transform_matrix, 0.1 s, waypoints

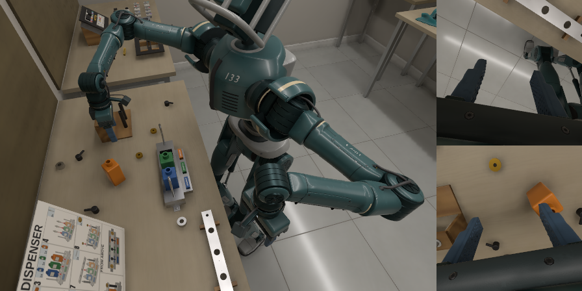R 474 -191 1016, 0 0 -100, 23 97 0, 76. L 259 408 1063, 0 -1 -100, -1 -100 1, 60. Base. Camera 480 600 1687, -33 -58 -74, -86 51 -2
right matrix: -0.974 0.227 0.003 0.474 0.227 0.974 0.003 -0.191 -0.002 0.004 -1.000 1.016; gripper: 0.076
left matrix: 1.000 -0.006 -0.001 0.259 -0.006 -1.000 -0.010 0.408 0.000 0.010 -1.000 1.063; gripper: 0.060
base: 0.000 0.000 0.000

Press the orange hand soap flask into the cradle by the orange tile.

right matrix: -0.556 0.831 0.007 0.511 0.831 0.556 0.004 -0.155 0.000 0.008 -1.000 1.002
left matrix: 1.000 -0.005 -0.004 0.259 -0.005 -1.000 -0.004 0.410 -0.004 0.004 -1.000 1.060
